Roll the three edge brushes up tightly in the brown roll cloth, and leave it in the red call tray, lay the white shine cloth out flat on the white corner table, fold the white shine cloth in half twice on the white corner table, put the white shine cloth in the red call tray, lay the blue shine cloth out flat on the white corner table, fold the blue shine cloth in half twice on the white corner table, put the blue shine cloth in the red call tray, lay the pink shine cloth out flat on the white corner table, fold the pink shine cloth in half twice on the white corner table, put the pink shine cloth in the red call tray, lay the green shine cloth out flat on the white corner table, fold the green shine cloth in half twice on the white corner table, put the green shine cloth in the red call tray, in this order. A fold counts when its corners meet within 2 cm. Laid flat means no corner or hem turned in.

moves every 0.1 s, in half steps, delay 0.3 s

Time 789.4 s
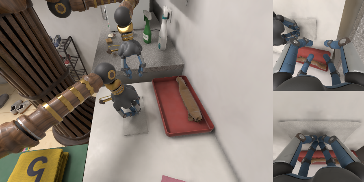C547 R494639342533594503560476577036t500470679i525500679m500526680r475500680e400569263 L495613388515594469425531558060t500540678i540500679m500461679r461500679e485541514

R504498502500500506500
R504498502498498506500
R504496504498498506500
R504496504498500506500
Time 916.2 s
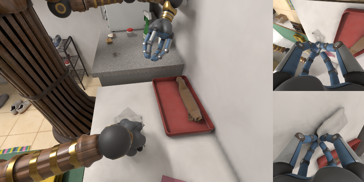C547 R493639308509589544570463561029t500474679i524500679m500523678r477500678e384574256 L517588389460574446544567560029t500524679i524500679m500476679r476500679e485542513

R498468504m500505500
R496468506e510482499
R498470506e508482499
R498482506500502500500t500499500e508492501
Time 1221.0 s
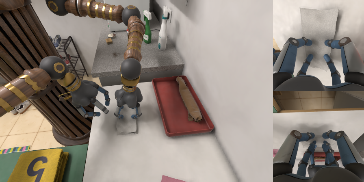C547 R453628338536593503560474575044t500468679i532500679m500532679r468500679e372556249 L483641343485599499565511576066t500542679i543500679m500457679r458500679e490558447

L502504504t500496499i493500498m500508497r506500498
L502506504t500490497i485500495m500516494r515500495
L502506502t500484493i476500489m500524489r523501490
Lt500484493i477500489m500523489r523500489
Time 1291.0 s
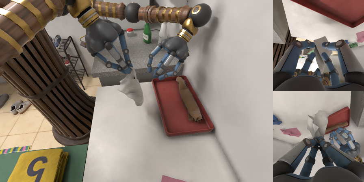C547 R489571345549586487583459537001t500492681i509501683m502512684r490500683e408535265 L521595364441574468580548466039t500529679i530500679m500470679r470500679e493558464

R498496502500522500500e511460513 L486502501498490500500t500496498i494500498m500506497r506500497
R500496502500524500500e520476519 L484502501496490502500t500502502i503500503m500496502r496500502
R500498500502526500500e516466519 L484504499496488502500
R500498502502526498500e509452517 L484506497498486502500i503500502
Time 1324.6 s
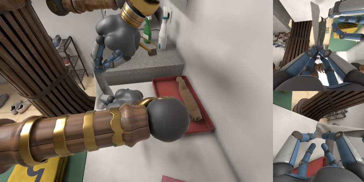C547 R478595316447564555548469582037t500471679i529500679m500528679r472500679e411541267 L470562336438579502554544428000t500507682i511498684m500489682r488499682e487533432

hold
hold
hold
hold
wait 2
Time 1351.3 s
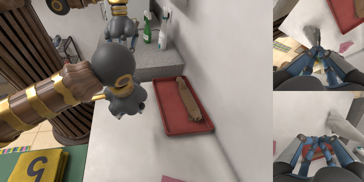C547 R491598320500594535556471578007t500486676i512500677m500513677r488500677e395548258 L486579365501596471598505521000t500506682i510497684m500489683r488499682e492530488

Rt500516490i477501483m500476483r524501482
Rt500508495i486501491m500486491r515500490
Rt500501499i496500498m501495497r505500497
Rt500497501i503500502m501502501r498499501
Rt500497501m501502501
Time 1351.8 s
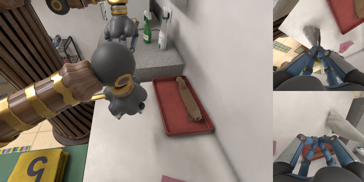C547 R491598320500594535556471578007t500486676i511500677m500513676r489499677e395548258 L486579365502596471598505521000t500506682i510497684m500489683r488499682e492530488

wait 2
Rt500507496i490500494m501490494r510500494
Rt500514491i480501486m501480486r520500486
Rt500516490i477501483m501476483r524499483
Rt500509495i486501491m501485491r515499491
Rt500502499i495500497m500495497r506500497
Rt500497502i504500502m500503502r497500502
hold
Rt500498501
hold
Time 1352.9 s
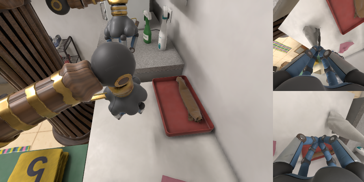C547 R491598320500594535556471578006t500486675i510499676m500512675r490499676e395548258 L486579365502596471598505521000t500506682i510497684m500489683r488499682e492530488

Rt500508496i489500494m500489494r511500494
Rt500516492i478500487m500478487r522501486
Rt500518489i475500483m500475483r525500482
Rt500511494i484500490m500484490r516500490
Rt500504498i493500497m500493496r507500496
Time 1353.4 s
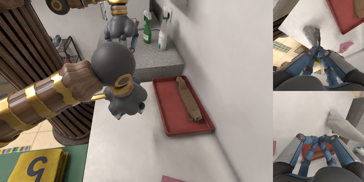C547 R491598320500594535556471578004t500487675i509499675m500511675r491499676e395548258 L486579365502596471598505521000t500506682i510497684m500489683r488499682e492530488

Rt500498501i502500502m501501501r499499501
Ri501499501m501501501r499499501
Rt500499500
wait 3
Rt500502499
Rm501499499
Rr502499499
Ri498499499m501498499
hold
Rm501498500
hold
Rr502499499
Rm501498499
Rt500503499r502498499
Ri498499499m502498499
hold
Rt500503499i497499499
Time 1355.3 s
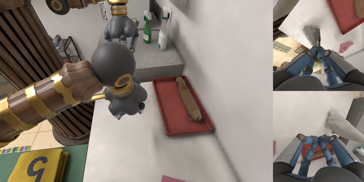C547 R491598320500594535556471578007t500485678i511498678m502512677r489498677e395548258 L486579365502596471598505521000t500506682i510497684m500489683r488499682e492530488

Rm501498499
Ri497499499
hold
Rm501497499
hold
hold
hold
Rt500503499m502498499
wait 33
Rt500504499
hold
hold
Rt500503498
hold
hold
hold
R498498500502498502500t500501499i499499499m501500499r500498499 L494494500500502498500
R500496496504498504500t500495500i507499501m501507501r492498501 L492488497500506498500
R502496494504496506500t500489500i515499501m501514501r484498501 L487482493500510500500
R501496492507494507500t500488500i517499501m500515501r483499501 L485480489500512500500
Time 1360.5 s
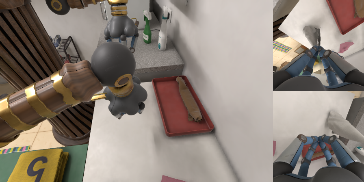C547 R491598320499594535556471578006t500485678i511498678m502512677r489498677e395549258 L486579365502596471598505521000t500506682i510497684m500489683r488499682e492529488

R499494492507494509500t500492500i512500500r489501501 L485478487500514500500
R499494490507492509500i505501500m499505501 L483476487500514500500
R501496490509492509500t500500501m499501501r499502501 L481476487500516500500
R501496490509492511500i499502501m499500501r501501501 L481478487500518500500
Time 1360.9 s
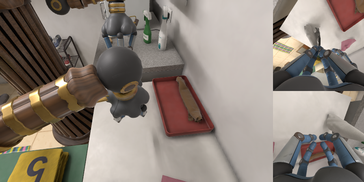C547 R491598318493592540555470578031t500474678i525497679m503524678r475496678e398549259 L483575363500596471599504513000t500506682i510497684m500489683r488499682e492528484

R499496492509492511500m499499500r501501500 L485480485500518500500
R500496494509492511500t500501500m499499500r501501500 L485484485500518500500
R500496496507492509500r501501500 L485486485500520500500e502502476
R500496498507492509500m499499500 L487488485498522500500e500498476
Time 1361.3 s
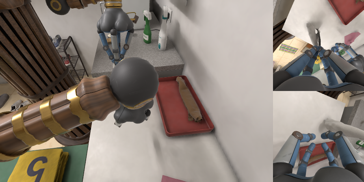C547 R491597316484588545552469579034t500473679i528498679m502527679r472498679e402550262 L479570359496596472600504500000t500506682i510497684m500489683r489499682e493527479

R496498500507494509500i499501500r501501500e528498518 L489488483498526500500
R494500504507494509500e525488516 L488490479500530500500
R493502507507492509500e523486516 L488490477500532500500
R491504507509492509500e523492516 L486490477500534500500
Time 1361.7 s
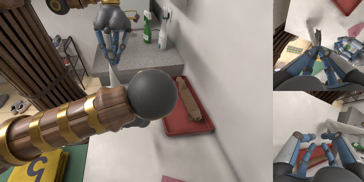C547 R491596314474583549550468580033t500474679i527499679m501526679r473499679e407551265 L477568355491596472599504484000t500506682i511497684m500489682r489499682e493526474

R487502507509492511500e521494516 L488490477500536500500
R485502509509492511500e526498518 L488490477500536500500
R483504509509492511500e521500516 L488492477500534500500
R481504510509492511500e517500515 L488492477500532500500
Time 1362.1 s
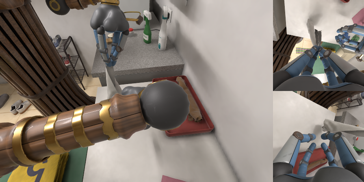C547 R489597315465577553548466581033t500474679i526500679m500526679r474500679e410548267 L474566350485596476591504459000t500507682i511497684m500489682r489499682e493527465

R483504511507492509500e517500515 L490494479500532500500
R483504511507492509500e521502516 L491494483500528500500
R483504511507494509500e519502515 L493494487498524500500
R483504509507494507500e513500511 L493494489498520498500
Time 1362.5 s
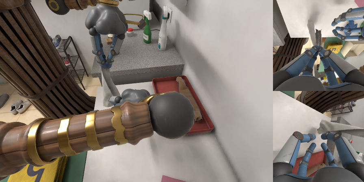C547 R485598317456570556546465581032t500474679i526500679m500526679r474500679e412547269 L472564344478596481577505437000t500507682i511498684m500489682r489499682e492528456

R485502509504494506500 L493496493500514498500
R489500507504496506500 L496496496500508500500
R491500507 L498496500500504500500
R493500507502498504500
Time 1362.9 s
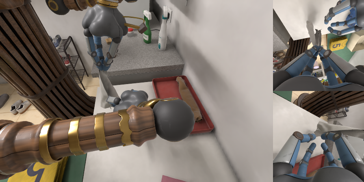C547 R482599319449564557544463582032t500474679i526500679m500526679r474500679e414547270 L470564340476596485565504424000t500507682i511498684m500489682r489499682e491528450

hold
R498500504
hold
hold
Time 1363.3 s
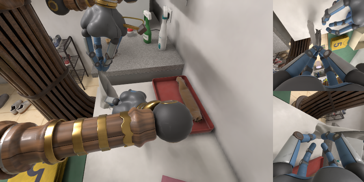C547 R480599319446561557544463582032t500474679i526500679m500526679r474500679e414549270 L470563340475596486563505423000t500507682i511498684m500489682r489499682e491528449

hold
hold
hold
hold
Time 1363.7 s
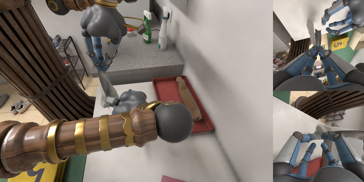C547 R480599319445561557544463582032t500474679i526500679m500526679r474500679e414549270 L470563340475596486563505423000t500507682i511498684m500489682r489499682e491528449

hold
hold
hold
hold
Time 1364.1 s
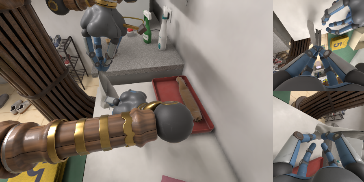C547 R480599319445561557544463582032t500474679i526500679m500526679r474500679e414549270 L470563340475596486563505423000t500507682i511498684m500489682r489499682e491528449

hold
hold
hold
hold
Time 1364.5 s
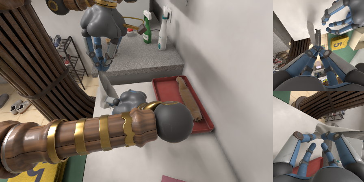C547 R480599319445561557544463582032t500474679i526500679m500526679r474500679e414549270 L470563340475596486563505423000t500507682i511498684m500489682r489499682e491528449

R496502502500502500500t500503500i496500500m500497500r503500500 L498504504
R494506502500504502500t500502499i495500498m500496498r504500498 L498508504
R494512500500508504500t500508496i486500493m500487494r513500494 L498512502
R492516501500510504500t500501500i498500499m500498499r502500499 L498514502
R492518501502510504500t500506497i491500496m500492496r508500496 L498518502
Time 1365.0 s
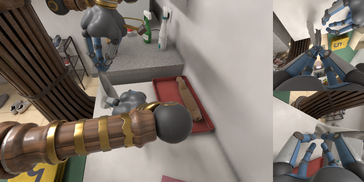C547 R480600320446561558545463581029t500476679i524500679m500524679r476500679e414550270 L470564340475596485563505423000t500507682i511498684m500489682r489499682e491529449

R490520501502510506500t500510495i486500493m500486493r514500493e494514498 L498520504
R490522501501512508500t500499502i504500503m500504503r496500503 L498520504
R490522501500512506500t500497502i503500502m500503502r497500502 L498520504
R490524501502512506500t500498502i502501502m500502502r497501502 L498520504
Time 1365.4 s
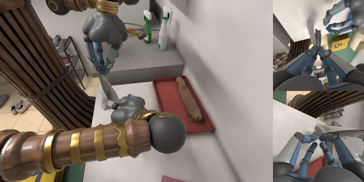C547 R478605319448558563553464577011t500483675i512500674m500514674r486500674e411553268 L470568340475596486563505423000t500507682i511498684m500489682r489499682e492531450

R490522501502514506500t500497502i506501503m500505503r495501503 L498518502
R490522501500514506500r495500503 L498516502
R490522501500512506500 L498514502e500504500
R490520501502510506500 L500508504e500500500
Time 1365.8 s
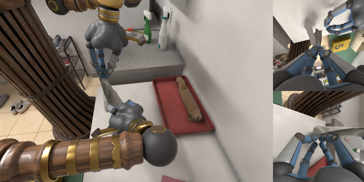C547 R477610319452554568562466571016t500481677i516500676m500517677r483500676e407558266 L470573340475596486563505423000t500507682i511498684m500489682r489499682e492535450

R490518501502510506500i501500500 L500504504
R492514501500510504500
R494512502500508502500
R496508502500504502500
